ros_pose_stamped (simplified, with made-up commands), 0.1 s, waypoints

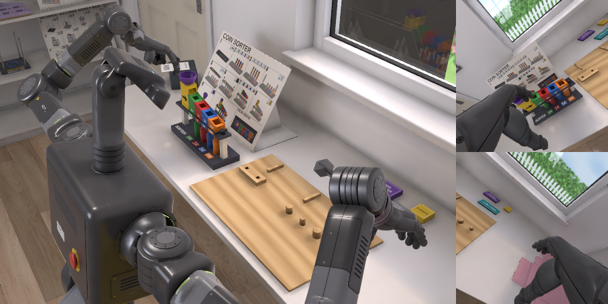R 418 -395 274, 0 0 -100, 100 0 0, 96, tips 15 -12 123, 21 106 124, 4 106 125, -13 107 122, -28 104 102. L 396 503 287, 0 -4 -100, -100 1 0, 87, tips 15 4 125, 23 -98 126, 7 -98 126, -10 -40 66, -21 -39 59. Base. Camera -201 -881 985, 43 72 -55, 85 -53 -3
right_pose: {position: {x: 0.4177, y: -0.3950, z: 0.2745}, orientation: {x: -0.707, y: -0.707, z: 0.000, w: 0.000}}
right_gripper: {position: 0.0960}
right_thumb: {thumb_x: 0.0150, thumb_y: -0.0120, thumb_z: 0.1231}
right_index: {index_x: 0.0211, index_y: 0.1056, index_z: 0.1242}
right_middle: {middle_x: 0.0040, middle_y: 0.1063, middle_z: 0.1253}
right_ring: {ring_x: -0.0125, ring_y: 0.1067, ring_z: 0.1216}
right_little: {little_x: -0.0281, little_y: 0.1044, little_z: 0.1022}
left_pose: {position: {x: 0.3958, y: 0.5025, z: 0.2866}, orientation: {x: 0.704, y: -0.710, z: 0.013, w: 0.014}}
left_gripper: {position: 0.0870}
left_thumb: {thumb_x: 0.0147, thumb_y: 0.0044, thumb_z: 0.1246}
left_index: {index_x: 0.0233, index_y: -0.0977, index_z: 0.1257}
left_middle: {middle_x: 0.0065, middle_y: -0.0975, middle_z: 0.1257}
left_ring: {ring_x: -0.0097, ring_y: -0.0404, ring_z: 0.0657}
left_little: {little_x: -0.0211, little_y: -0.0395, little_z: 0.0592}
base: {forward: 0.0000, left: 0.0000, turn_left: 0.000}

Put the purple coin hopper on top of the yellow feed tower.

finished: true
